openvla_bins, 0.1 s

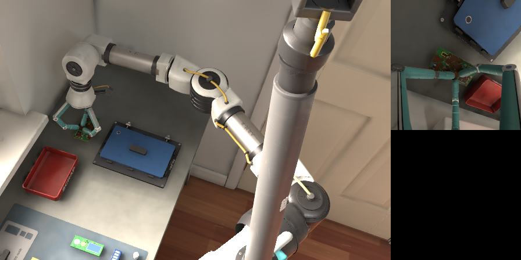R -361 9 1433, -17 67 72, -20 70 -69, 12, tips 0 -9 166, 13 7 168, -12 6 167. Camera 2037, 11 -55 -83

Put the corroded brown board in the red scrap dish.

126 131 124 138 109 107 0 128 128 128 128 128 128 128 128 128
